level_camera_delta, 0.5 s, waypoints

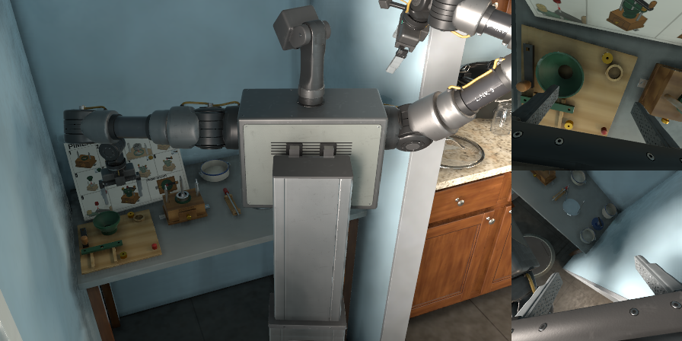R 356 487 1300, -17 83 53, 27 -48 84, 110. L -507 1062 1464, 1 100 0, 93 -1 36, 110. Base. Camera 1201, -2 55 84, 100 3 0

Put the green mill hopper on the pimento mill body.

R500500500 L431545472500444500500 B500500500
